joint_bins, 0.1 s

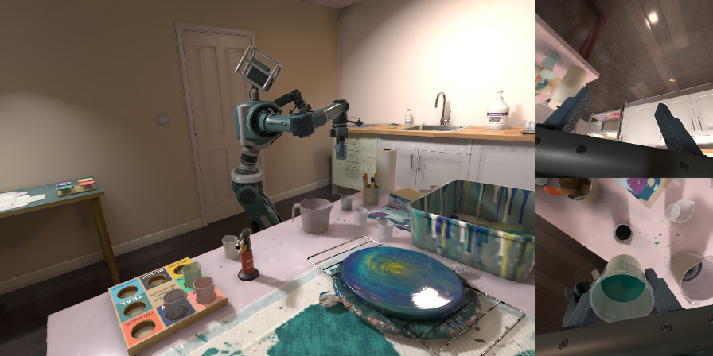R joints 86 75 -76 120 -86 99 55, 372 -328 288, 0 0 -100, -17 -98 0, 55. L joints 108 73 -82 132 89 -83 46, 407 245 389, 49 -13 -86, 26 97 0, 87. Torso joints 424. Base. Camera -110 -1554 539, 10 96 -26, 99 -13 -7

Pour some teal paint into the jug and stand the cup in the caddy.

128 129 128 128 128 128 128 113 128 128 128 128 128 128 129 201 128 128 124 125
